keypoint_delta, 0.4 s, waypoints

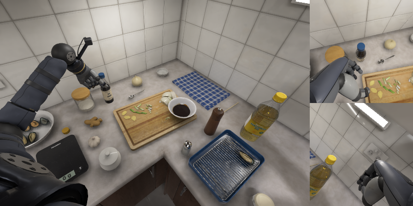R 524 333 265, 24 91 32, 56 -40 73, 0, tips 21 44 80, 17 48 125, 6 44 74, -10 40 66, -22 39 60. L -243 444 544, 63 78 -6, 55 -50 -67, 27, tips 16 -18 124, 15 -76 126, 7 -43 74, -10 -40 66, -22 -39 60. Base. Head 25 46. Camera 649, 0 72 70, 100 0 0

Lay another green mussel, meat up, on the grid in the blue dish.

Rt500500500i500499500m500500501r500500500l500500500 L380505487489519556455519525t500499500i500500500m500500500r500500500l500500500 B500500500 E500500
